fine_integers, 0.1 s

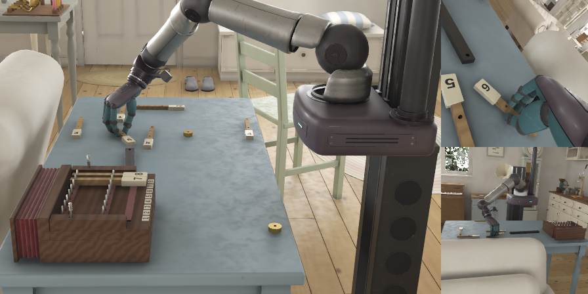R 588 -333 796, 5 4 -100, 81 58 7, 7, tips 16 35 124, 21 58 126, 4 56 125, -12 53 122, -27 55 109. Base. Camera 397 1419 1431, -5 -93 -36, -100 4 2
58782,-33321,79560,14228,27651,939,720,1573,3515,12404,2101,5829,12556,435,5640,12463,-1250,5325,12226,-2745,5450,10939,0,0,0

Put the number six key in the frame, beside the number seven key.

58790,-33262,80711,14231,27651,955,0,1650,5127,11842,2054,4913,12246,444,5356,12329,-1216,5101,12143,-2738,5445,10940,-1,2,1
